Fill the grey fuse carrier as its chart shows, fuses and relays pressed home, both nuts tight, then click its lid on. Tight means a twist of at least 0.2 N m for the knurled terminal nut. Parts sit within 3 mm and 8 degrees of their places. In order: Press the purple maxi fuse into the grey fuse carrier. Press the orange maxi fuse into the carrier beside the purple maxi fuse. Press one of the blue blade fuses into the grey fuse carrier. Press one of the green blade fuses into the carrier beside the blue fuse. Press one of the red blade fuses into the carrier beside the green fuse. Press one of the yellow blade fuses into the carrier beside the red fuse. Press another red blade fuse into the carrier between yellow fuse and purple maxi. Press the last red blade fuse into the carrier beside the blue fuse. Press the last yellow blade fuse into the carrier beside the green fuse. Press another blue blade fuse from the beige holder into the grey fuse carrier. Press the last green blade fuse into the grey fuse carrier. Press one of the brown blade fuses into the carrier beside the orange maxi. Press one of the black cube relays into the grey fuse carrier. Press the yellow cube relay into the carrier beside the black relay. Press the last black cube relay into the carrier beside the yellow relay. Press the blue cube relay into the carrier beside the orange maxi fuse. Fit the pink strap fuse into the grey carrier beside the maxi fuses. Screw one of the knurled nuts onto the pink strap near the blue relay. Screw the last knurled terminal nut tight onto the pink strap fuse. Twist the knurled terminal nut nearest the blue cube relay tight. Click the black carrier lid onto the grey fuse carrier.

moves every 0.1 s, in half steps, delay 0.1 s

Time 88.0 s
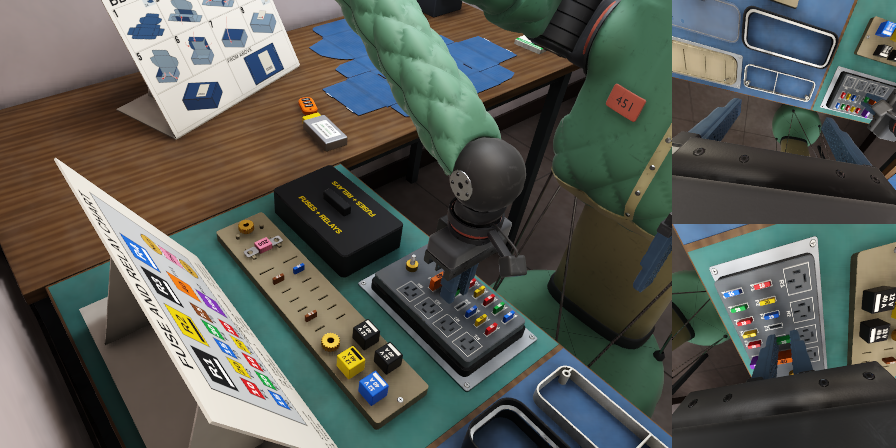C542 R547656384499600501419500441018e496548489 L587603332500600500439500579110e703574292

R512510501
R503506502
hold
hold
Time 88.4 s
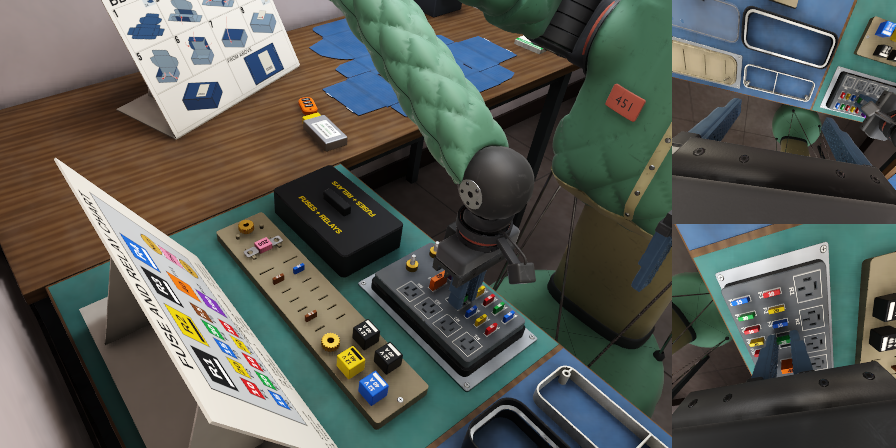C542 R549658384500600500419500441018e496550486 L586603332500600500439500579110e703573292

hold
R500498503
R500502503
R500510503
R500518503
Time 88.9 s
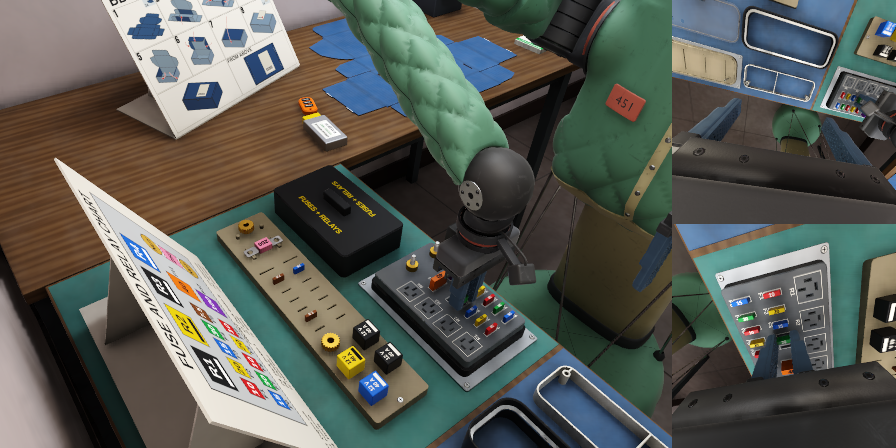C542 R549658384500600500419500441018e496550486 L586603332500600500439500579110e703573292

R500526503e497520480
R500534503e497520480
R500534503
R500532503
